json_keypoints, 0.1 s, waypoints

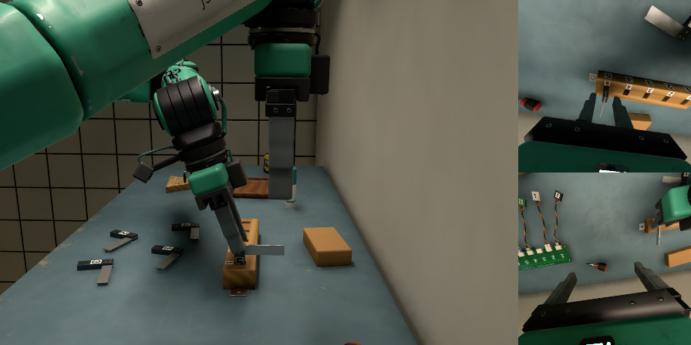R 672 -171 1022, 0 0 -100, 0 100 0, 110. L 616 14 873, 34 -1 -94, 1 100 -1, 32. Camera 660 -610 1124, -2 97 -23, 100 2 1
{"right": {"points": [672.0, -171.2, 1141.9, 671.7, -236.4, 1021.9, 671.7, -106.4, 1021.8]}, "left": {"points": [575.3, 14.8, 985.3, 616.4, 40.0, 872.4, 616.1, -12.0, 872.6]}}

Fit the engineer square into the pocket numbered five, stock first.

{"right": {"points": [671.5, -171.9, 1141.7, 671.4, -237.0, 1021.8, 671.4, -107.0, 1021.6]}, "left": {"points": [553.1, 15.3, 1058.4, 593.7, 40.4, 945.3, 593.4, -11.6, 945.6]}}
